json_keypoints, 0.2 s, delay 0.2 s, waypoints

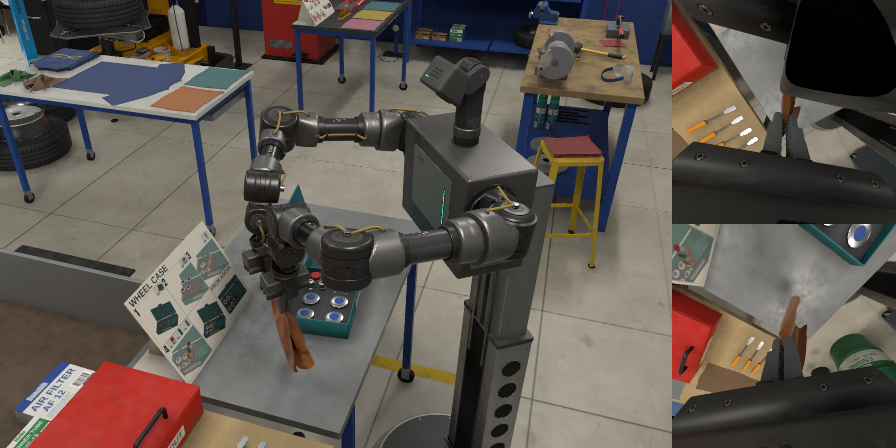R 539 -40 1141, -4 17 -98, -98 -20 0, 4. L 523 35 1141, 3 -17 -99, -98 -20 0, 7. Base. Camera 734 1236 2168, -23 -81 -54, -96 29 -2
{"right": {"points": [544.0, -60.1, 1259.4, 550.9, -37.4, 1141.1, 527.7, -42.2, 1141.2]}, "left": {"points": [519.4, 54.9, 1259.6, 510.1, 32.0, 1141.4, 536.8, 37.5, 1141.3]}, "base": [0.0, 0.0, 0.000]}

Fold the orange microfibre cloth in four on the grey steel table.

{"right": {"points": [566.3, -49.6, 1253.2, 571.5, -27.2, 1135.0, 551.4, -31.9, 1135.0]}, "left": {"points": [543.3, 65.8, 1253.3, 534.7, 42.3, 1135.2, 561.0, 48.4, 1135.1]}, "base": [0.0, 0.0, 0.001]}
